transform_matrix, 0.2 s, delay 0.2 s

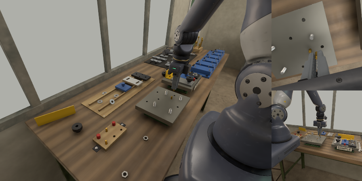R 324 -208 110, 0 2 -100, -2 -100 -2, 6. Base. Camera 157 352 438, 48 -69 -54, -81 -58 2
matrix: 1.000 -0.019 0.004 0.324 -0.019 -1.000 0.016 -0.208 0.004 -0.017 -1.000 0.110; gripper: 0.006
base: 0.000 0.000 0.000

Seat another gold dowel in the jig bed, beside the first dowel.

matrix: 1.000 -0.018 0.003 0.321 -0.018 -1.000 0.009 -0.223 0.003 -0.009 -1.000 0.095; gripper: 0.000
